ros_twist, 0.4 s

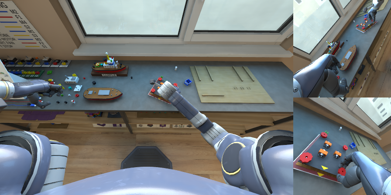R 483 -149 47, 1 0 -100, 79 -62 0, 20, tips 15 30 123, 23 63 124, 6 68 125, -10 43 55, -22 42 51. L 344 421 232, 0 -1 -100, -88 48 0, 21, tips 17 -22 107, 17 -72 108, 6 -43 74, -10 -40 66, -21 -39 60. Base. Head 0 57. Camera 103 3 632, 54 0 -84, 0 -100 0

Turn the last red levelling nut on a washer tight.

right_twist: {linear: {x: -0.001, y: -0.001, z: 0.000}, angular: {x: 0.00, y: 0.00, z: 0.00}}
right_gripper: {position: 0.005}
right_thumb: {thumb_x: 0.000, thumb_y: 0.000, thumb_z: 0.000}
right_index: {index_x: 0.000, index_y: 0.000, index_z: 0.000}
right_middle: {middle_x: 0.000, middle_y: 0.000, middle_z: 0.000}
right_ring: {ring_x: 0.000, ring_y: 0.000, ring_z: 0.000}
right_little: {little_x: 0.000, little_y: 0.000, little_z: 0.000}
left_twist: {linear: {x: 0.000, y: 0.000, z: 0.000}, angular: {x: 0.00, y: 0.00, z: 0.00}}
left_gripper: {position: 0.021}
left_thumb: {thumb_x: 0.000, thumb_y: 0.000, thumb_z: 0.000}
left_index: {index_x: 0.000, index_y: 0.000, index_z: 0.000}
left_middle: {middle_x: 0.000, middle_y: 0.000, middle_z: 0.000}
left_ring: {ring_x: 0.000, ring_y: 0.000, ring_z: 0.000}
left_little: {little_x: 0.000, little_y: 0.000, little_z: 0.000}
cmd_vel: {linear: {x: 0.000, y: 0.000}, angular: {z: 0.000}}
head: {pan: 0.00, tilt: 0.00}
